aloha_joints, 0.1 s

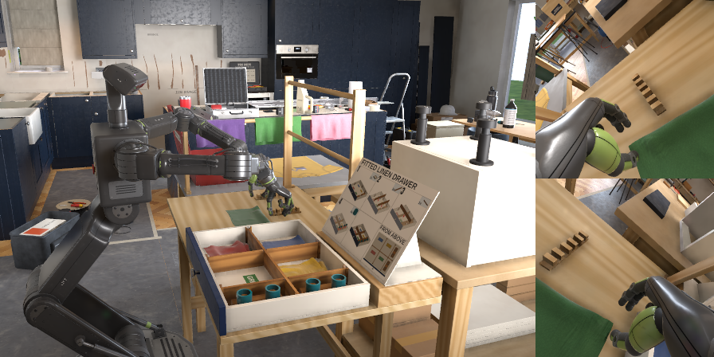R joints 90 28 -103 87 60 -65 74, 580 -105 78, -10 1 -100, 99 -7 -10, 39, tips 15 20 124, 24 73 125, 6 73 125, -10 40 66, -21 39 60. L joints 99 30 -117 85 70 -50 63, 590 137 78, -10 0 -99, -99 7 10, 38, tips 15 -21 124, 23 -73 125, 6 -73 125, -10 -40 66, -22 -39 59. Torso joints 374. Base. Camera -112 -1675 717, 37 89 -28, 92 -38 0
[1.721, 0.523, -2.039, 1.491, 1.226, -0.873, 1.104, 0.39, 0.015, -0.021, 0.124, 0.023, -0.073, 0.125, 0.006, -0.073, 0.125, -0.010, -0.040, 0.066, -0.022, -0.039, 0.059, 1.574, 0.480, -1.805, 1.516, 1.048, -1.133, 1.291, 0.40, 0.015, 0.020, 0.124, 0.024, 0.073, 0.125, 0.006, 0.073, 0.125, -0.010, 0.040, 0.066, -0.021, 0.039, 0.060, 0.374, 0.000, 0.000, 0.000]

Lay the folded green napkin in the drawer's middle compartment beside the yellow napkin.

[1.720, 0.528, -2.038, 1.495, 1.229, -0.868, 1.089, 0.41, 0.015, -0.019, 0.124, 0.023, -0.075, 0.125, 0.006, -0.075, 0.125, -0.010, -0.040, 0.066, -0.021, -0.039, 0.059, 1.574, 0.480, -1.804, 1.515, 1.052, -1.127, 1.275, 0.41, 0.015, 0.019, 0.124, 0.024, 0.075, 0.125, 0.006, 0.075, 0.125, -0.010, 0.040, 0.065, -0.021, 0.039, 0.060, 0.374, 0.000, 0.000, 0.000]
